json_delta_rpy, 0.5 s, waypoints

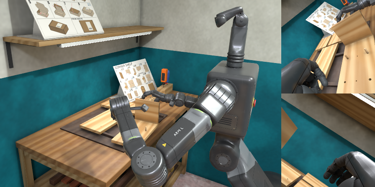R 530 -277 110, 75 18 -63, 63 9 77, 34, tips 15 22 125, 21 71 125, 4 71 126, -13 72 122, -28 74 109. L 428 169 164, 14 -21 -97, -53 81 -26, 12, tips 17 -28 107, 18 -66 108, 6 -43 74, -10 -40 66, -21 -39 60. Base. Camera -106 1038 689, 43 -84 -34, -88 -47 3

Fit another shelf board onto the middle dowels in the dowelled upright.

{"right": {"position": {"x": 11.1, "y": -13.4, "z": -49.3}, "rotation": {"roll": 3.7, "pitch": -4.1, "yaw": -5.7}, "grip": 0.36, "thumb": {"thumb_x": 0.1, "thumb_y": -0.4, "thumb_z": 0.1}, "index": {"index_x": 0.0, "index_y": 0.2, "index_z": 0.0}, "middle": {"middle_x": 0.0, "middle_y": 0.3, "middle_z": 0.4}, "ring": {"ring_x": 0.0, "ring_y": 0.2, "ring_z": 0.0}, "little": {"little_x": 0.1, "little_y": 0.3, "little_z": 0.0}}, "left": {"position": {"x": -0.1, "y": 0.3, "z": -0.1}, "thumb": {"thumb_x": 0.0, "thumb_y": 0.1, "thumb_z": 0.0}, "index": {"index_x": 0.0, "index_y": 0.0, "index_z": -0.1}, "middle": {"middle_x": 0.0, "middle_y": 0.0, "middle_z": 0.1}, "ring": {"ring_x": -0.1, "ring_y": -0.3, "ring_z": -0.8}, "little": {"little_x": 0.3, "little_y": 0.1, "little_z": 0.0}}}
